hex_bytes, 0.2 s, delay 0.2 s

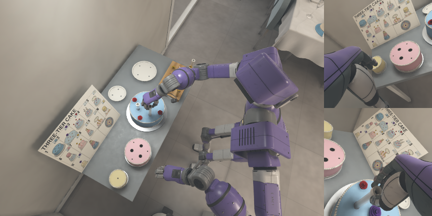R 12 964 471, -1 100 0, -97 -1 -23, 14, tips 15 30 124, 24 59 125, 6 60 125, -10 43 56. L 117 919 103, 0 100 0, 98 0 -21, 96, tips 15 12 123, 21 -106 124, 4 -106 125, -13 -107 122. Base. Camera 1901, 8 90 43, 100 -8 0

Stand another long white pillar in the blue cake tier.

7FC802905800800800FFF800800800800800800800800800800800800800800800800800800000800800800800800800800800800800800800800800800
